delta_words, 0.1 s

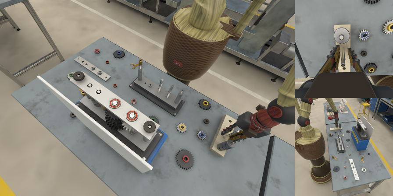R 437 598 168, 0 100 0, -81 0 58, 28. Base. Camera 675, 7 86 51, 100 -8 0

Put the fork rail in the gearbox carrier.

R right 0 tipaway 0 close 28 B500500500
